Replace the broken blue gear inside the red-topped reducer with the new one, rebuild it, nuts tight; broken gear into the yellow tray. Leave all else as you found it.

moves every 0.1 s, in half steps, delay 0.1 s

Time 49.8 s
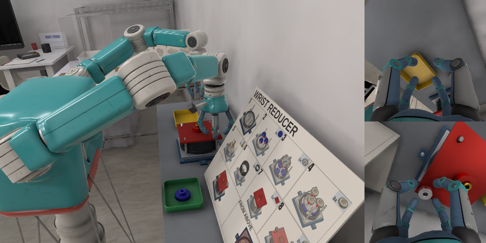C526 R520608446500600500516500599043t500472623i528500623m500528623r471500623e481544387 L511603527500600500597500526044t500529623i528500623m500471624r471500623e448549562

Rt500513500
R498498499500490500500t500506500m500489500r512500500
R497498501500450500500t500503500i494500500m500497500r506500500
R497498501500408500500t500508496i489500495m500490495r509500496
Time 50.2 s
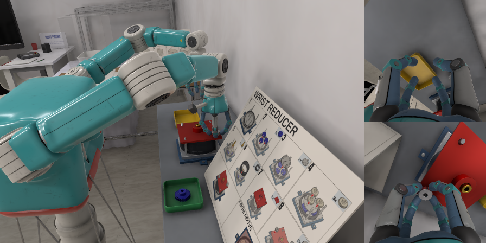C526 R520608446500600500508500600024t500482624i518500624m500520624r481500624e481544386 L511603527500600500597500526044t500529623i528500623m500471624r471500623e448549562

R497498501500386500500t500521488i473500483m500474483r526500483
R497498501500382500500t500529480i463500470m500463471r537500470
R497496501500380500500t500527482i466500473m500465474r535500473
R496496502500380500500t500527481i465500471m500464472r536500471
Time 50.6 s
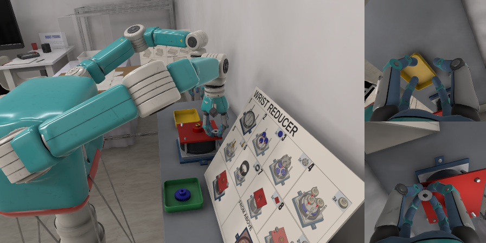C526 R520608446500600500432500573020t500485623i516500623m500518623r482500623e483548385 L511603527500600500597500526044t500529623i528500623m500471624r471500623e448549562

R496496502500380500500t500528480i463500470m500462470r538500469
R494496501500380500500t500529479i463500469m500462469r538500468
R493496503500380500500i462500468m500461468r539500467e503512495
R493494503500380500500t500529478i462500467
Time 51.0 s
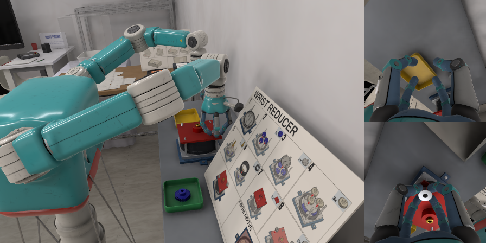C526 R521608446500600500400500493020t500485623i515500623m500518623r482500623e484552384 L511603527500600500597500526044t500529623i528500623m500471624r471500623e448549562

R493496500500380500500
R493496500500380500500
R493494500500380500500
R491496499500380500500t500530477i462500466m500460466r540500465
